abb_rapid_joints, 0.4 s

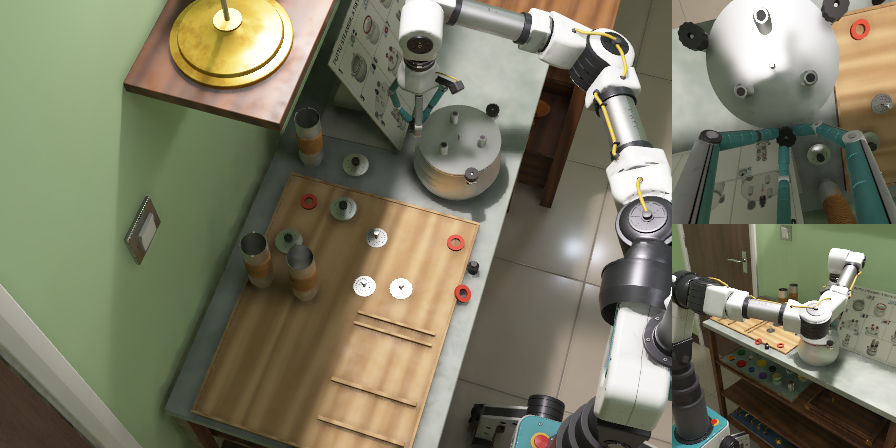R joints 74 73 -51 87 -98 108 144, 513 -470 133, 0 0 -100, 69 73 0, 19, tips 0 -14 197, 17 9 199, -13 7 198. Torso joints 284. Base. Camera 287 607 1747, 17 -44 -88, -96 -29 -4
MoveAbsJ [74.0,72.7,-50.8,87.1,-97.7,108.2,144.4], vmax, fine, tool0;
g_MoveTo 18.8;
Set_thumb [0.0,-14.0,196.6];
Set_index [16.8,8.7,198.7];
Set_middle [-12.6,7.1,197.8];
Set_torso [284.3];
Set_base [0.0,0.0,0.0];

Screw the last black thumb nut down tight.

MoveAbsJ [74.2,72.7,-50.8,87.3,-97.6,108.4,144.7], vmax, fine, tool0;
g_MoveTo 18.5;
Set_thumb [0.0,-15.3,196.6];
Set_index [17.6,9.0,198.7];
Set_middle [-13.2,7.6,197.9];
Set_base [0.0,0.1,0.0];
